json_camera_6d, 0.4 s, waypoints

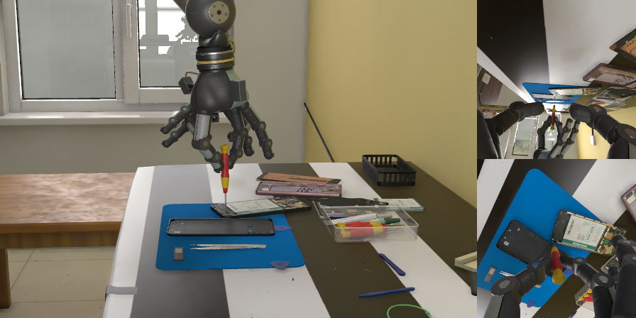R -23 2 1122, 8 96 25, 72 -23 65, 5, tips 0 -13 144, 23 78 145, 0 11 146, -23 78 145. L -36 -36 1350, 4 84 -54, 100 -1 5, 29, tips 0 25 129, 23 -102 129, 0 -22 131, -23 -103 129. Base. Camera 1051, 0 -97 -22
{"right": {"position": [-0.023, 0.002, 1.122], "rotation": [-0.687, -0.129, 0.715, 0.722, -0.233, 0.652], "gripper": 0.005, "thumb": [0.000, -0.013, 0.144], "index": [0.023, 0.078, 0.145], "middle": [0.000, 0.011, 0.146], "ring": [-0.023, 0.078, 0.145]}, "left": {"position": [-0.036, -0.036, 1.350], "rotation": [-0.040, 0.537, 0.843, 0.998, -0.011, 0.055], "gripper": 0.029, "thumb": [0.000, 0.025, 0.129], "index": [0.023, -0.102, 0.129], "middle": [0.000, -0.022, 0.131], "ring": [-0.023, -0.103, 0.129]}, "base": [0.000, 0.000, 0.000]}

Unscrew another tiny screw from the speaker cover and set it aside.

{"right": {"position": [-0.023, 0.005, 1.122], "rotation": [-0.824, -0.093, 0.559, 0.562, -0.262, 0.784], "gripper": 0.000, "thumb": [0.000, 0.006, 0.135], "index": [0.023, 0.078, 0.145], "middle": [0.000, -0.019, 0.130], "ring": [-0.023, 0.078, 0.145]}, "left": {"position": [-0.036, -0.036, 1.350], "rotation": [-0.040, 0.533, 0.845, 0.998, -0.011, 0.054], "gripper": 0.029, "thumb": [0.000, 0.025, 0.129], "index": [0.023, -0.102, 0.129], "middle": [0.000, -0.022, 0.130], "ring": [-0.023, -0.102, 0.130]}, "base": [0.000, -0.001, 0.000]}
